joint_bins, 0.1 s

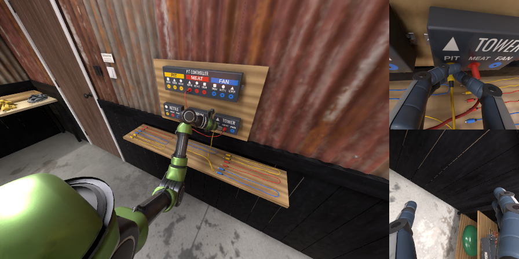R joints 6 -40 132 18 -63 27, 383 -244 738, 85 -24 -47, 23 -63 74, 126, tips 0 -75 146, 12 74 147, -12 74 147. L joints 12 40 102 59 -96 83, 748 220 1083, 79 -16 -59, -15 -99 7, 0, tips 0 6 143, 12 3 142, -12 -13 148. Torso joints 491. Base. Head 27 34. Camera 111 41 1515, 73 38 -57, 46 -89 0

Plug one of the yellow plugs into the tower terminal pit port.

128 128 128 128 128 128 255 128 128 128 128 128 128 128 128 128 128 128 128 128 128 128 0 128 133 130 128 126 129 128 119 132 128 128 128 128 128 128
